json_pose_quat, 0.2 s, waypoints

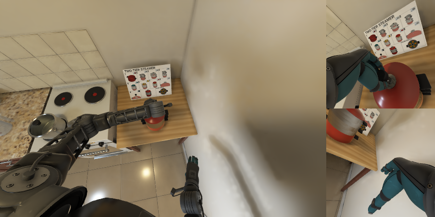R 267 -132 988, 16 -15 -98, 97 20 13, 96, tips 15 -12 123, 21 106 124, 4 106 125, -13 107 122. L 495 239 1068, 0 0 -100, -54 -84 0, 29, tips 15 -24 124, 24 -68 125, 7 -67 125, -10 -42 56. Base. Head 25 63. Camera 217 27 1750, 41 19 -89, 43 -90 0
{"right": {"position": [0.267, -0.132, 0.988], "rotation": [0.110, 0.631, 0.768, -0.006], "gripper": 0.096, "thumb": [0.015, -0.012, 0.123], "index": [0.021, 0.106, 0.124], "middle": [0.004, 0.106, 0.125], "ring": [-0.013, 0.107, 0.122]}, "left": {"position": [0.495, 0.239, 1.068], "rotation": [0.001, -0.959, 0.282, 0.001], "gripper": 0.029, "thumb": [0.015, -0.024, 0.124], "index": [0.024, -0.068, 0.125], "middle": [0.007, -0.067, 0.125], "ring": [-0.010, -0.042, 0.056]}, "base": [0.000, 0.000, 0.000], "head": [0.441, 1.100]}

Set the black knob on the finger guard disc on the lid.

{"left": {"position": [0.495, 0.238, 1.066], "rotation": [0.002, -0.959, 0.282, 0.001], "gripper": 0.014, "thumb": [0.016, -0.036, 0.122], "index": [0.023, -0.061, 0.123], "middle": [0.006, -0.062, 0.123], "ring": [-0.010, -0.042, 0.057]}}
